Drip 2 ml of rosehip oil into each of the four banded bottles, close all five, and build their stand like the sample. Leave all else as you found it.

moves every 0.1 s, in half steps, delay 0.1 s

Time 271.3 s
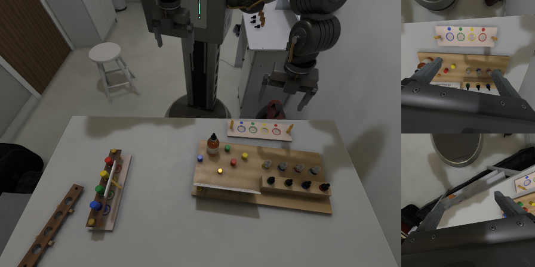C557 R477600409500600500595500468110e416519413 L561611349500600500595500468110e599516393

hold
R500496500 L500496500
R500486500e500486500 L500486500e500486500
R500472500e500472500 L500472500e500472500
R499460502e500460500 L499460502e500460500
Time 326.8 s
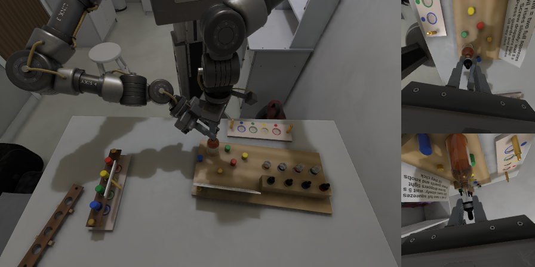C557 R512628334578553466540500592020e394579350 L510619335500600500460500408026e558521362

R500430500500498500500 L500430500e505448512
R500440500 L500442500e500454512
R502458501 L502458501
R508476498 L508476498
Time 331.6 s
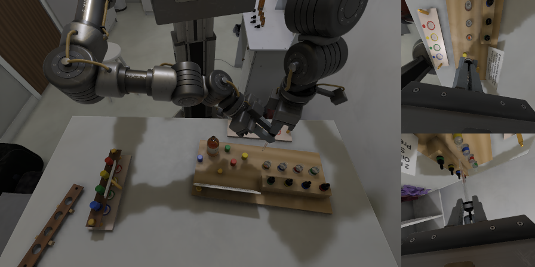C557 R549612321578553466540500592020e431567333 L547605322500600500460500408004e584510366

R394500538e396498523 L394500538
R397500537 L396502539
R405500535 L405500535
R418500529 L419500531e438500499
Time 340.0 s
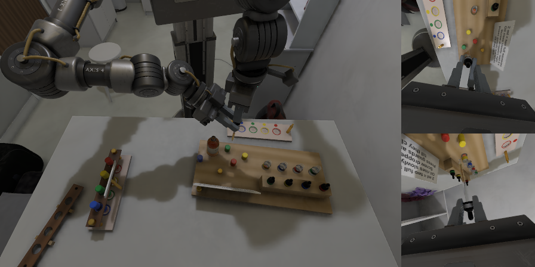C557 R530611329578553467539500592020e412568337 L528601330500600500460500408026e574507365

R604498468 L605500467e556494512
R604498468 L603500467
R601502471e603496495 L602500469
R595506472e597496501 L599506470
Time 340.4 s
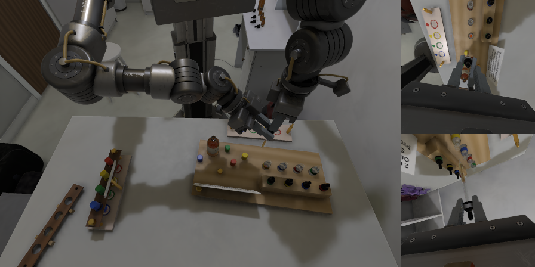C557 R553611322578553467539500592020e435568333 L551601322500600500460500408026e587507368

R581516476e583506509 L584516475
R565528480e566516513 L565530480
R538544487e542524515 L538546487
R517556494e523532516 L517560494e513552489
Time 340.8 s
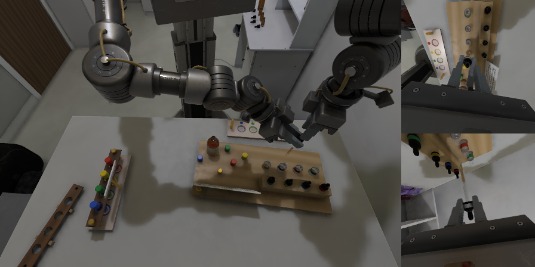C557 R571615316578553467539500592020e453568335 L569604317499600500460500408026e594510369

R504558498e511532516 L505566499e509558489
R500552500 L503564499
R499536502 L500548500
R499522502 L499532502
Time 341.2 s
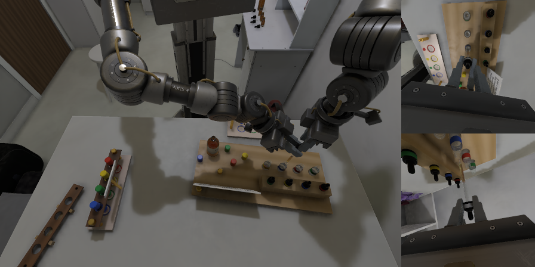C557 R574626315578553467539500592020e457575338 L572618316500600500460500408026e596521367

R497510501 L497516501
hold
hold
hold
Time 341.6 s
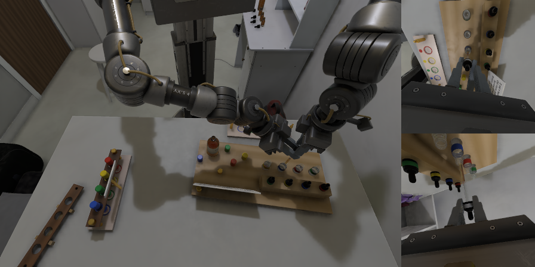C557 R574629316578553467539500592020e457577339 L572622316500600500460500408026e595524366

hold
hold
hold
hold
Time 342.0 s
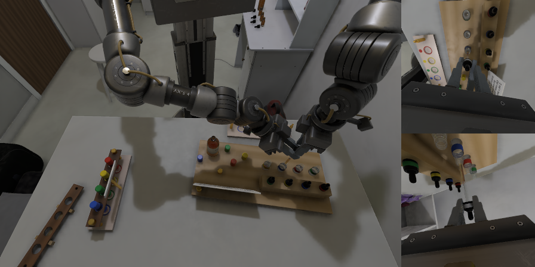C557 R574629316578553467539500592020e457577339 L572622316500600500460500408026e595524366

hold
L500498500500500500474
hold
hold
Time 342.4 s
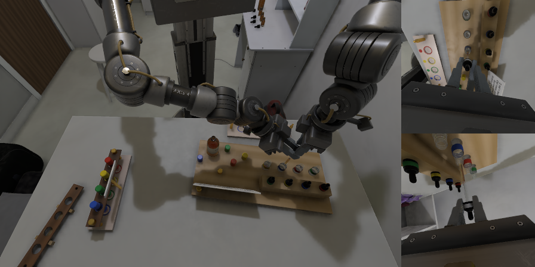C557 R574629316578553467539500592020e457577339 L572622316500600500460500408020e595524366

hold
hold
hold
hold
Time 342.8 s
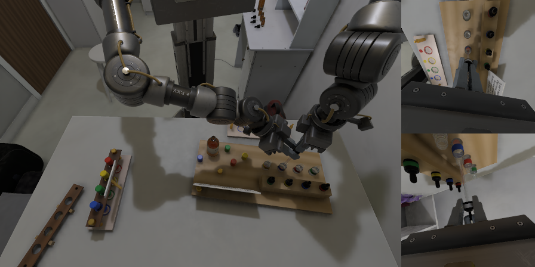C557 R574629315578553467539500592020e457577339 L572622316500600500460500408004e595524366

hold
hold
hold
hold
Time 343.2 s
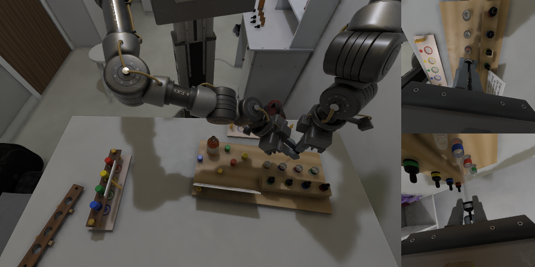C557 R574629315578553467539500592020e457577339 L572622316500600500460500408004e595524366

hold
R501494503 L498494499
R501486503 L498486499
R501470503 L498472499
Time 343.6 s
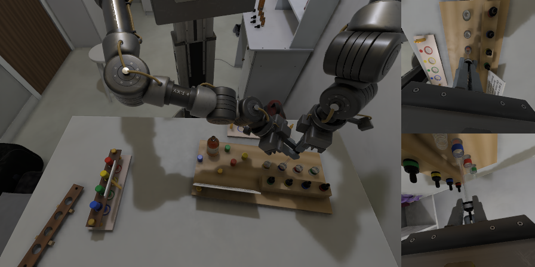C557 R574629315578553467539500592020e457577339 L572622316500600500460500408004e595523366

R500458504 L497458501
R490446506e484468484 L486446504
R473442510e470466480 L470442508
R450446517e447470480 L447446515500500500500
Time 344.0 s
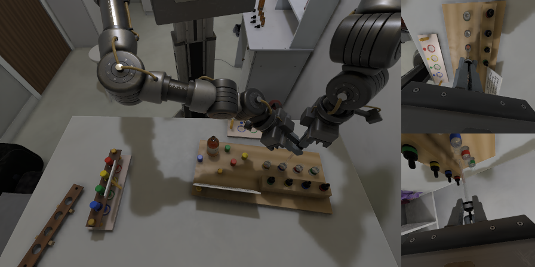C557 R573621316578553467539500592020e455572336 L571614317500600500460500408004e596518367

R429458523500500500500e430480485 L426458524
R409472528e411486490 L405472528
R398486531e402494498 L394486531
R395494533e397498505 L393494532
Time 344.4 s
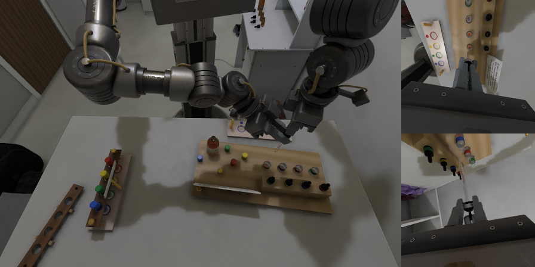C557 R558612320578553466540500592020e440568333 L557605321500600500460500408004e590512367

R396498534e398498512 L392498534
R396500534e397498518 L394500535
R395500533e394496526 L392500534
R400500532e401496530 L397502533
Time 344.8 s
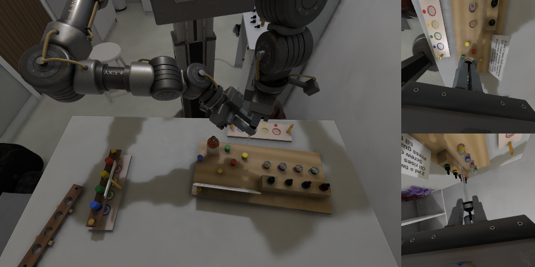C557 R535611327578553466540500592020e417568336 L534604328501600500460500408004e577511365

R408500530e408494534 L406500530
R429500523e424494530 L425500525
R449500516e446494524 L446500517
R473502507 L471502511
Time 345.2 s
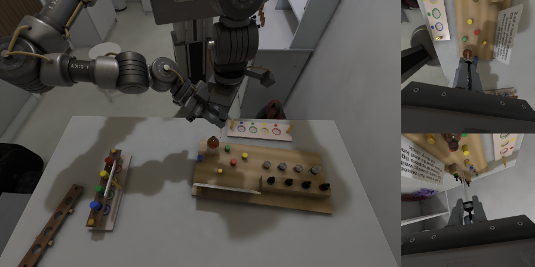C557 R516611333578552466539500592020e398567343 L514604334501600500460500408004e563512363

R492504502 L488504505
R500516500 L497516501
R501532498 L499532502
R501550498 L497550501
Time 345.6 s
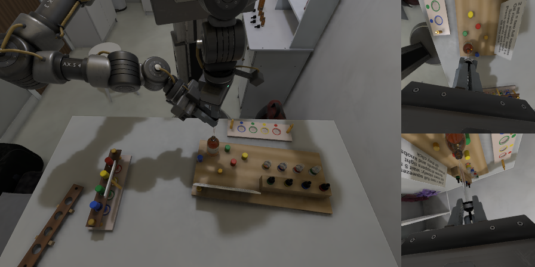C557 R512613334578553467539500592020e393568346 L510605335500600500460500408004e560514363

R501564498 L497564501
R501566498 L498566499
R503562499e508536514 L500564500
R503548499e509524508 L502548501
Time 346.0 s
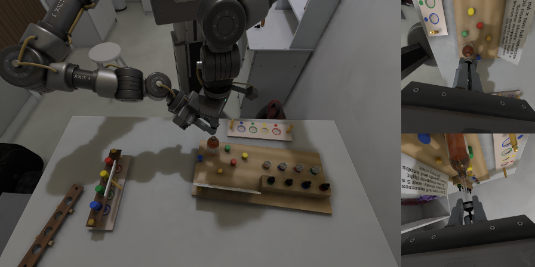C557 R511625334578553467539500592020e393577350 L510618335500600500460500408004e559522361

R505530499 L502530501
R504514500 L502514501
hold
hold
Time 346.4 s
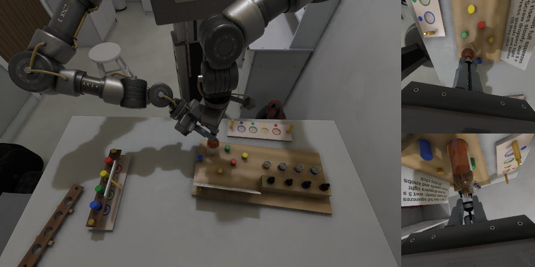C557 R512632334578553467539500592020e394581351 L510625335500600500460500408004e558528361

L500500500500500500522
hold
hold
L502500501
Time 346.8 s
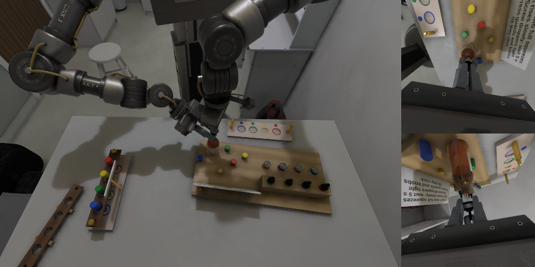C557 R512632334578553467539500592020e394581352 L510625335500600500460500408011e558528361

hold
hold
hold
hold
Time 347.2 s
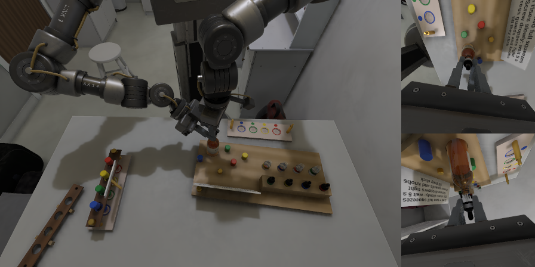C557 R512632334578553466540500592020e395581351 L510625335500600500460500408026e558528361

hold
hold
hold
hold
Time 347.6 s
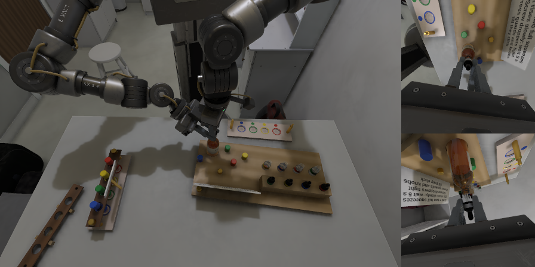C557 R512632334578553466540500592020e395581351 L510625335500600500460500408026e558528361

hold
hold
hold
hold
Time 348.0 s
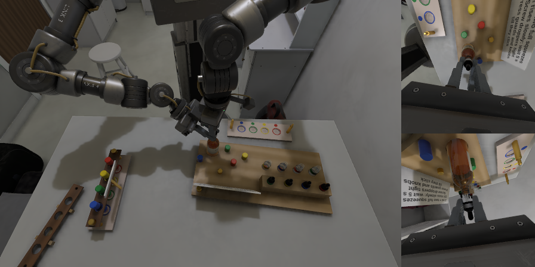C557 R512632334578553466540500592020e395581351 L510625335500600500460500408026e558528361

hold
hold
hold
hold
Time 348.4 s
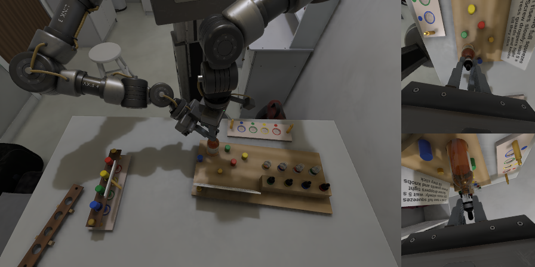C557 R512632334578553466540500592020e395581351 L510625335500600500460500408026e558528361

hold
hold
hold
hold
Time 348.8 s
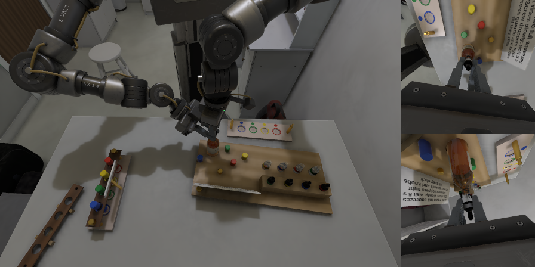C557 R512632334578553466540500592020e395581351 L510625335500600500460500408026e558528361

hold
hold
hold
hold
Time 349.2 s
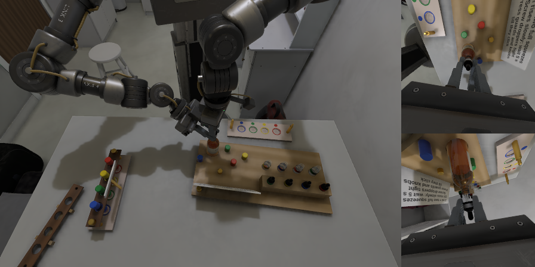C557 R512632334578553466540500592020e395581351 L510625335500600500460500408026e558528361

hold
hold
hold
hold
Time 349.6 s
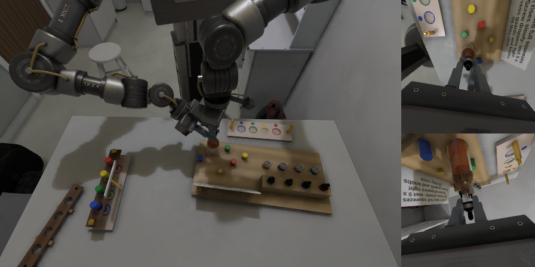C557 R512632334578553466540500592020e395581351 L510625335500600500460500408026e558528361

hold
hold
hold
hold
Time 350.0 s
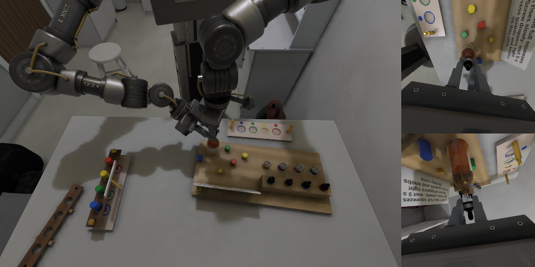C557 R512632334578553466540500592020e395581351 L510625335500600500460500408026e558528361

hold
hold
hold
hold
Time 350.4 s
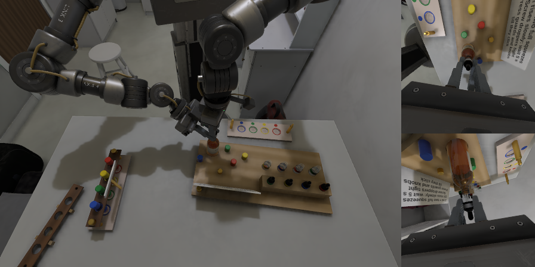C557 R512632334578553466540500592020e395581351 L510625335500600500460500408026e558528361

hold
hold
hold
hold
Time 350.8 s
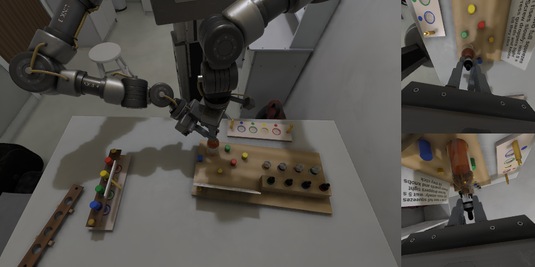C557 R512632334578553466540500592020e395581351 L510625335500600500460500408026e558528361

hold
hold
hold
hold
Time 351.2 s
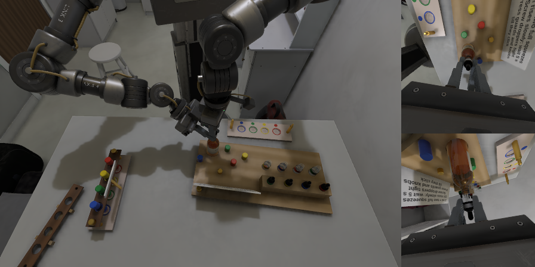C557 R512632334578553466540500592020e395581351 L510625335500600500460500408026e558528361

hold
hold
hold
hold
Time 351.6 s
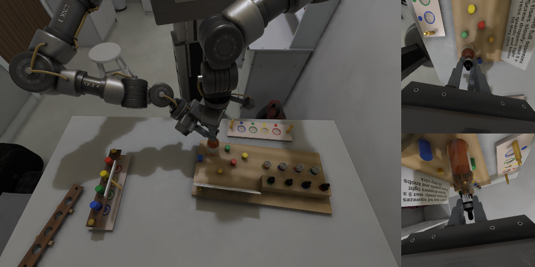C557 R512632334578553466540500592020e395581351 L510625335500600500460500408026e558528361

hold
R500492500 L502484501
R500480500 L502466501
R500462500 L500446500e506454506
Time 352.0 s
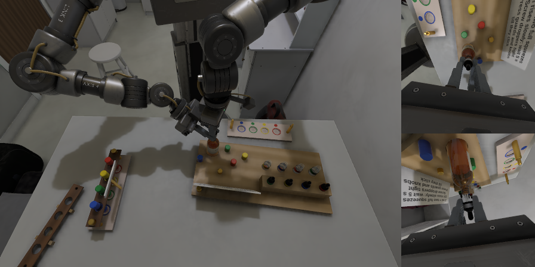C557 R512632334578553466540500592020e395581351 L510624335500600500460500408026e559527361

R500448500 L500434500
R500436500 L500428500
R500430500 L500428500
R502442501 L500442500
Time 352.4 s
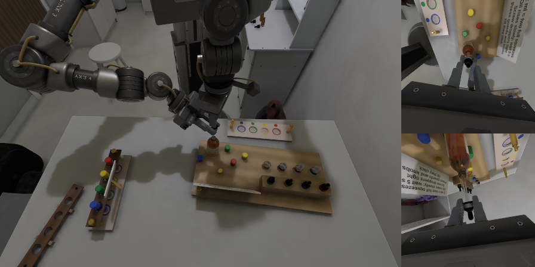C557 R512621334578553466540500592020e394574348 L510611335500600500460500408026e560517362

R502456501 L502456501
R508476498 L508476498
R517490494 L517490494
R539498488e539494477 L539498488
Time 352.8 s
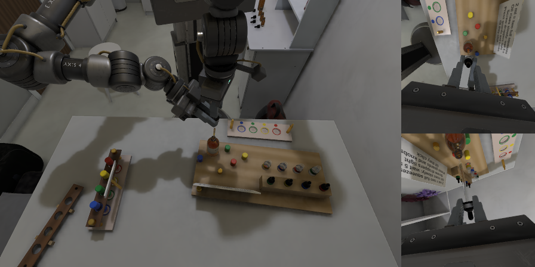C557 R513612334578553466540500592020e394568345 L511601335500600500460500408026e561510364

R561500483 L561500483
R582500474 L584502475
R598500472 L598502472
R604500468 L604500468
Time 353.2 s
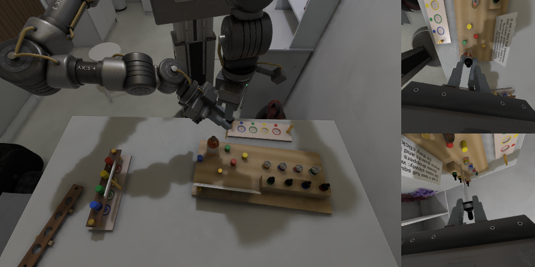C557 R524611330578553467539500592020e407567339 L523601331500600500460500408026e571510364

R607498468e607496475 L607500468e565492515
R604498468e604492480 L603498467
R602498469e602496488 L603498467
R602500469e600498496 L603500467
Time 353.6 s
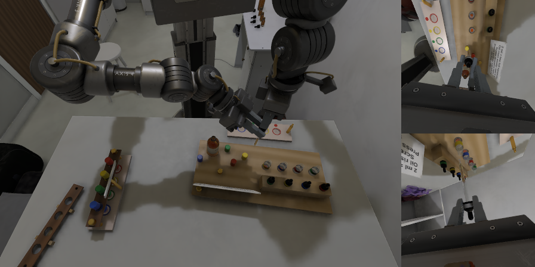C557 R547611323578553467539500592020e430567333 L545601324500600500460500408026e585509367

R598506472e598498502 L601506471
R584516475 L584516475
R564530482 L564530482
R537544489 L539546488
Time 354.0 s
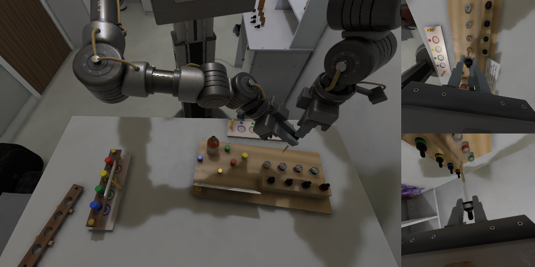C557 R568613317578553467539500592020e450567334 L566602318500600500460500408026e594510369

R516554493 L517560494
R504556498 L506566497
R500550500e506526513 L500564500
R499538502e502516508 L500550500
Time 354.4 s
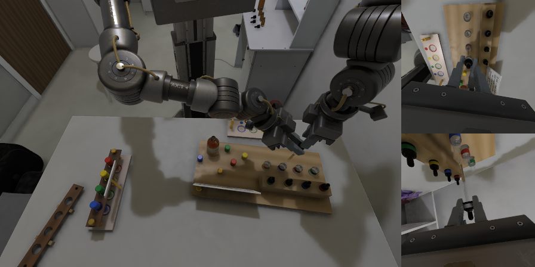C557 R574623315578553467539500592020e457574337 L572614316500600500460500408026e596519367

R500524500 L499534502
R499512502 L499516502
hold
L500500500
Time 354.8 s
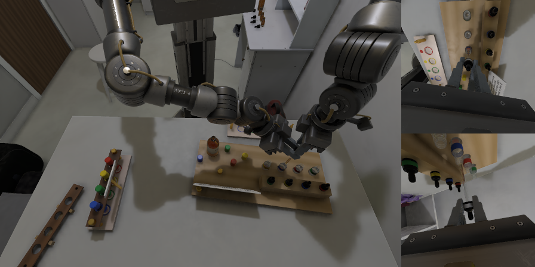C557 R574629316578553467539500592020e457577339 L572622317500600500460500408026e596524366

L500500500
hold
hold
L500498500500500500474
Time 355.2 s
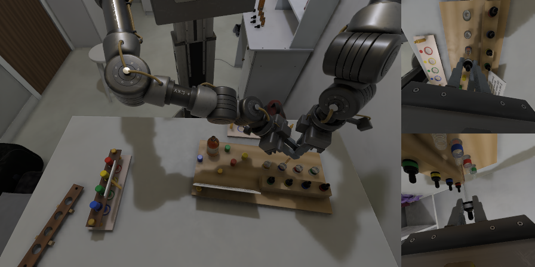C557 R574629316578553466540500592020e457577339 L572623316500600500460500408026e596524366

hold
hold
hold
hold
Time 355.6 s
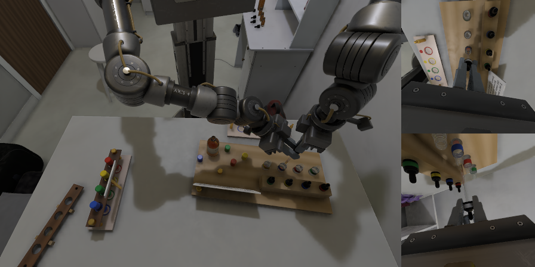C557 R574629316578553466540500592020e457577339 L572622316500600500460500408005e596524366

hold
hold
hold
hold
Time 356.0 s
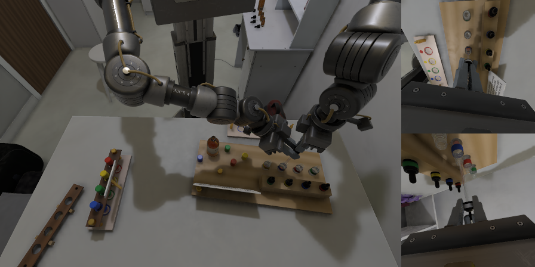C557 R574629316578553467539500592020e457577339 L572622316500600500460500409004e596524366

hold
hold
hold
hold
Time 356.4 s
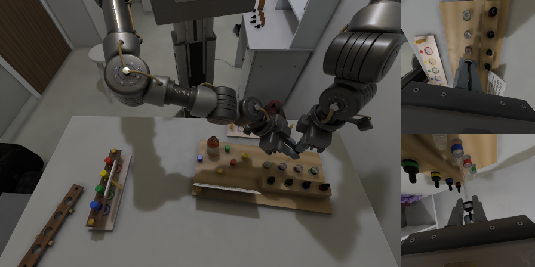C557 R574629316578553467539500592020e457577339 L572622316500600500460500409004e596524366

hold
L497500501
hold
hold
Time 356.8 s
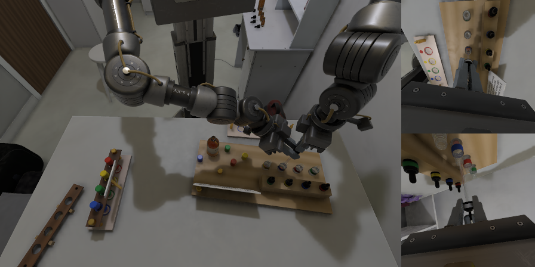C557 R574629316578553467539500592020e457577339 L572622316500600500460500409004e596524366

R501492498 L498494499
R501484498 L498486499
R502470501 L497472501
R499458502 L496458502
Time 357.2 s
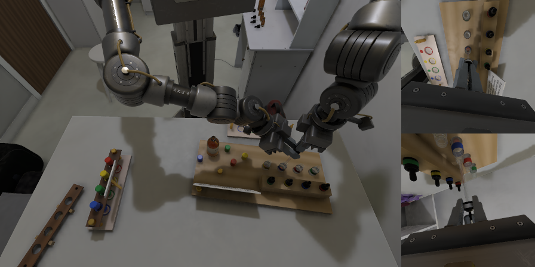C557 R574628315578553467539500592020e457576338 L572621316500600500460500409004e596523366

R488446505 L485446505
R474442508e472466481 L472442509
R451448516e451468481 L449448516
R430458521e428476484 L427458522
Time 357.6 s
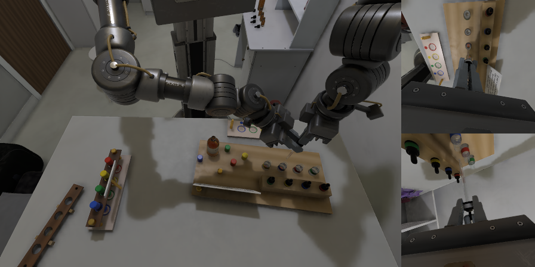C557 R571618316578553466539500592020e453571335 L569611317500600500460500409004e596516368

R409474525e411488490 L406474526
R397486530e400494497 L394486531
R393496532e397498505 L390496533
R396498532e398498512 L393500532
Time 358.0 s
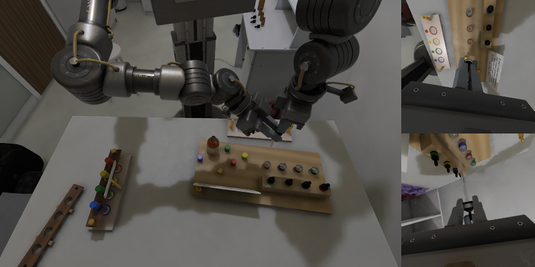C557 R553611322578553466540500592020e434567333 L551604323501600500460500408004e588512366

R397500533e397498518 L392500534
R397500533e397498525 L394500535
R398500531e398496531 L395500533
R407500529e408494534 L404500529
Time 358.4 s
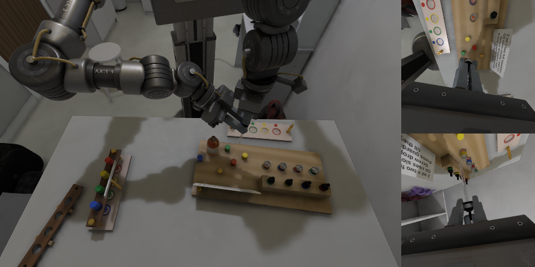C557 R530611329578553466539500592020e412568337 L528604329501600500460500408004e574512364

R427500522e429492530 L424500523
R449502516 L443502518
R474502508 L471502511
R491506504 L488504505
